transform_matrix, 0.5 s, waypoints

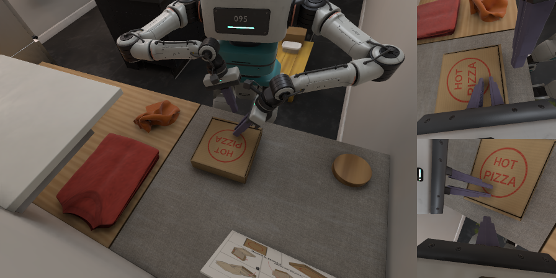R 350 20 101, 8 33 -94, 10 -94 -32, 0. L 437 52 72, 9 -51 -86, -99 2 -12, 16. Base. Camera 954 175 770, -53 -26 -81, -29 95 -11
right matrix: 0.992 0.097 0.083 0.350 0.065 -0.941 0.331 0.020 0.110 -0.323 -0.940 0.101; gripper: 0.000
left matrix: -0.082 -0.992 0.094 0.437 -0.862 0.024 -0.506 0.052 0.500 -0.123 -0.857 0.072; gripper: 0.016
base: 0.000 0.000 0.000

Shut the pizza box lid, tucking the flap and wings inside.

right matrix: 0.996 0.077 0.036 0.341 0.068 -0.977 0.202 -0.016 0.050 -0.198 -0.979 0.124
left matrix: -0.081 -0.993 0.090 0.436 -0.863 0.025 -0.505 0.052 0.499 -0.118 -0.859 0.069
